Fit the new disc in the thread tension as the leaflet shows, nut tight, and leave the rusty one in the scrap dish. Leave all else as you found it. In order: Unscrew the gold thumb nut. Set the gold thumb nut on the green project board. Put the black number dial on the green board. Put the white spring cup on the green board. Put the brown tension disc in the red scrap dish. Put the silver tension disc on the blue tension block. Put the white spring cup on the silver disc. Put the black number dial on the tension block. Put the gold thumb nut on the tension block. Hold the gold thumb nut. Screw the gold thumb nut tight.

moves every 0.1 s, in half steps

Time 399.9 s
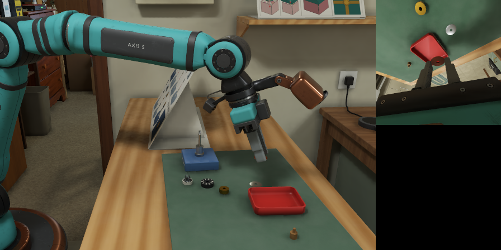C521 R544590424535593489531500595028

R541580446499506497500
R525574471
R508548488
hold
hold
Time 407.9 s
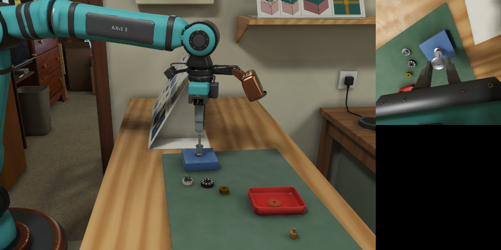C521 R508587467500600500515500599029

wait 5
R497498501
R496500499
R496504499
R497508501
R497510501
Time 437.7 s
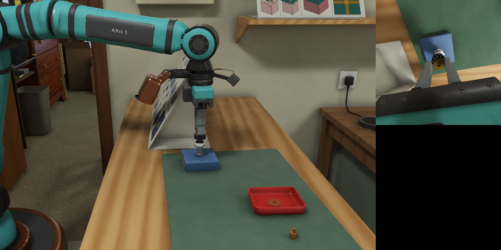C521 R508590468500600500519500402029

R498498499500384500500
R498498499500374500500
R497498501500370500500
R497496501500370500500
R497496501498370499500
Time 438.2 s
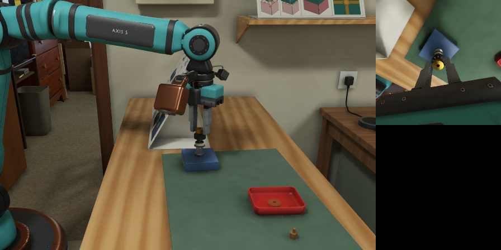C521 R508590467499600500588501453029

R497496501498372499500
R497498501499372497500
R497498501500370500500
R498498499500370500500
R500498500500370500500
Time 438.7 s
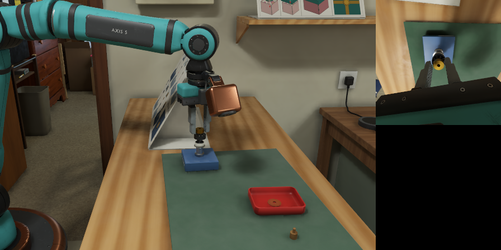C521 R508590467500600500589500545029

R499498502501372498500
R497496501501372498500
R497496501501372498500
R498496499500370500500
R498498499500370500500
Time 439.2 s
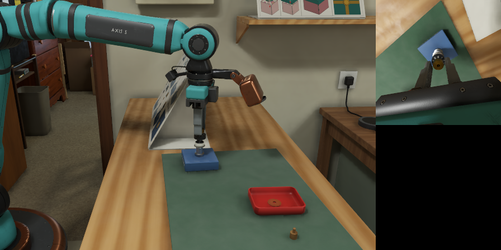C521 R508590467500600500516500599029

R498498499500370500500
R497498501500372500500
R497498501500378500500
R499498502500414500500
R498498499500454500500
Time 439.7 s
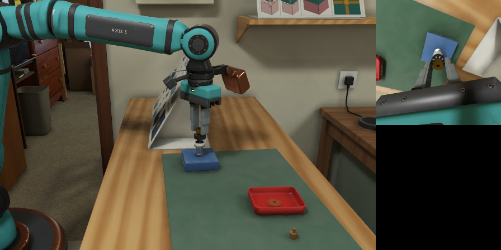C521 R508590467500600499433501575029

hold
R498498499502496501495
hold
R499496502500500500495
hold
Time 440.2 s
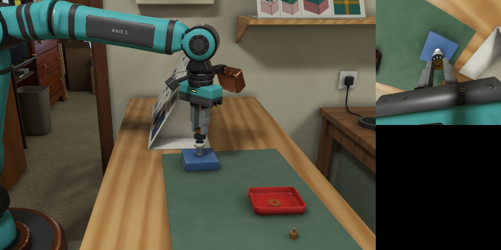C521 R508590467500600500428500570021

R499496502500502500495
hold
R497496501501508498500
R497496501501542498500
R497496501500584500505
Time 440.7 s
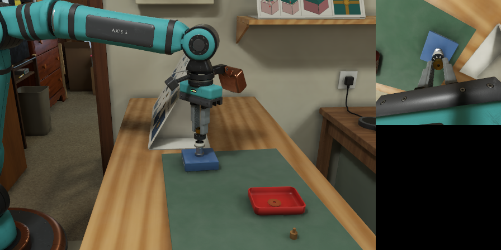C521 R508590467500600500433500574021

R497496501500616500500
R497496501500628500500
R497496501498630499500
R497496501500630500500
R497496501500632500500
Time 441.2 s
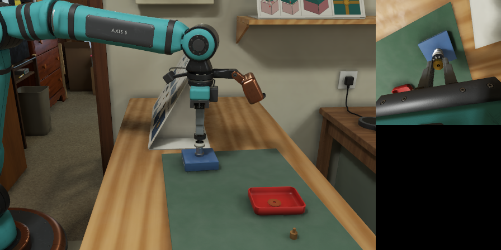C521 R508590467500600500516500599021

R497496501500632500500
R497496501499632502500
R497496501499630502500
R497496501500630500500
R497496501500630500500
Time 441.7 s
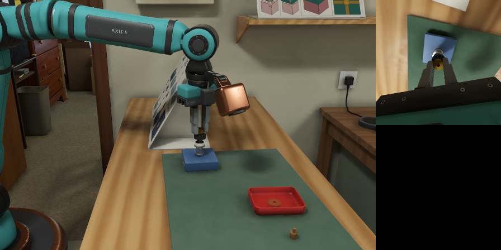C521 R508590467500600500590500543021

R497496501500632500500
R497496501500632500500
R497496501500632500500
R497496501502632501500
R497496501502632501500
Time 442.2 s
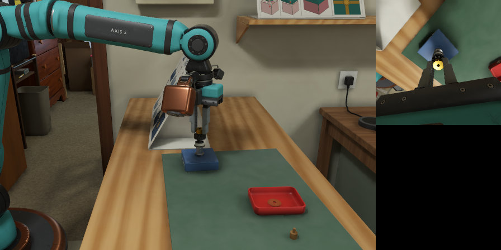C521 R508590467501600500587499451021

R497496501502630501500
R497496501502630501500
R499496502502624501500
R499496502502590501500
hold
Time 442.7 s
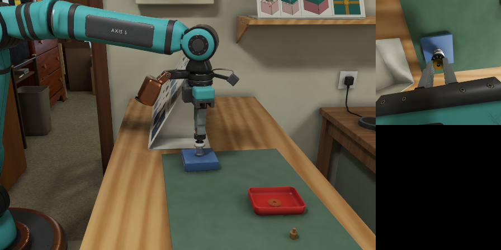C521 R508590467500600500515500401021

hold
hold
hold
R497496501500494500510
R497496501500480500508
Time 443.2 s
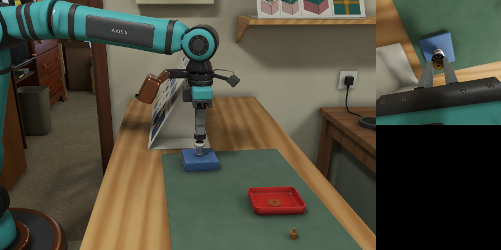C521 R508590467500600500509500400031

R497496501500446500500
R498498499500410500500
R498498499500384500500
R498498499500374500500
R499496502500372500500
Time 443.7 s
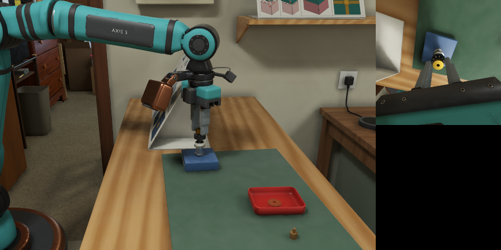C521 R508590467500600500565500424029

R499496502498370499500
R499498502498370499500
R497498501499370497500
R497498501500370500500
R497496501500372500500
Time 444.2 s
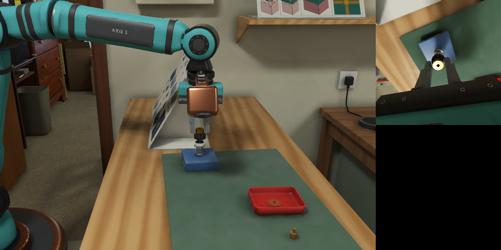C521 R508590467500600500600500509029

R497496501500372500500
R497498501501372498500
R498498499501370498500
R498498499501370498500
R498496499500370500500
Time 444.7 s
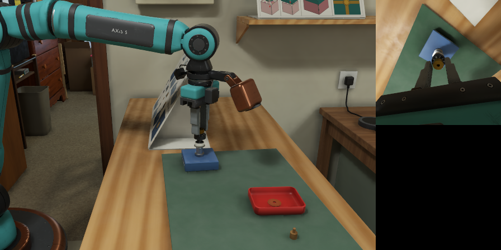C521 R508590467500600500551500586029

R497496501500372500500
R497496501500372500500
R497498501500372500500
R497498501501370498500
R498498499500378500500
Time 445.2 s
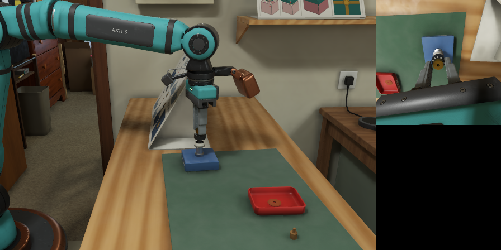C521 R508590467500600500461500592029

R498496499500412500500
hold
hold
R499498502502498501495
hold
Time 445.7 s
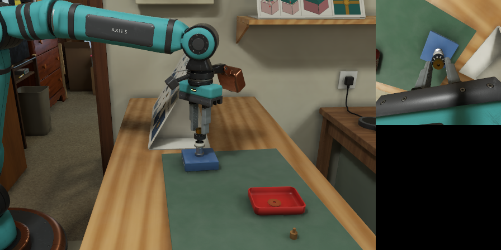C521 R508590467500600500429500570023

R499498502500500500495
hold
R497498501501500498495
hold
R497498501500508500500
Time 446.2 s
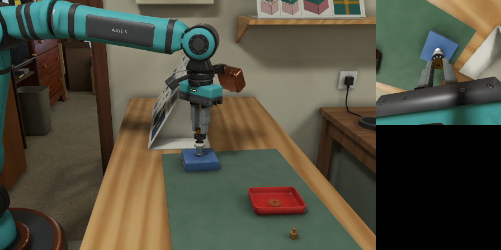C521 R508590467500600500429500570021

R497498501500542500500
R497498501500584500500
R497498501500616500500
R497498501500628500505
R497496501500630500500
